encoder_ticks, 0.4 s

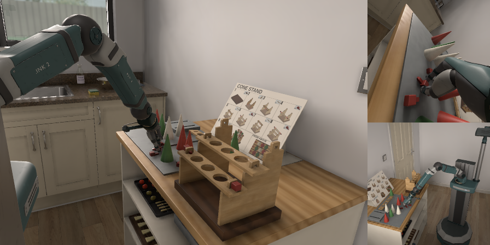R joints 42 58 82 -3 -25, 575 -468 25, -7 -28 -96, 92 -38 5, 5, tips 15 33 125, 16 61 126, 7 44 68. Torso joints 722. Base. Camera -439 -244 473, 90 -30 -31, -30 -95 4
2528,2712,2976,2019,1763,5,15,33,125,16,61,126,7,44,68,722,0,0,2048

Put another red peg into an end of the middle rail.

2547,2718,2954,2071,2095,0,16,38,123,16,57,124,7,44,68,722,0,0,2048
